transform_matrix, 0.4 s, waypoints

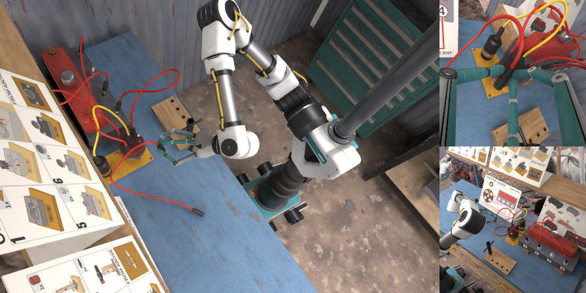R 528 -249 252, 65 -55 -52, -60 -80 10, 7, tips 0 -21 197, 3 2 197, -4 3 199. Camera 664 140 1218, -29 -28 -91, -87 47 13
matrix: 0.465 -0.596 0.654 0.528 -0.243 -0.797 -0.554 -0.249 0.851 0.099 -0.515 0.252; gripper: 0.007; thumb: 0.000 -0.021 0.197; index: 0.003 0.002 0.197; middle: -0.004 0.003 0.199

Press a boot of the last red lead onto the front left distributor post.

matrix: 0.286 -0.622 0.729 0.571 -0.220 -0.783 -0.582 -0.323 0.933 0.006 -0.361 0.225; gripper: 0.042; thumb: 0.000 0.009 0.186; index: -0.031 -0.019 0.176; middle: 0.033 -0.019 0.175
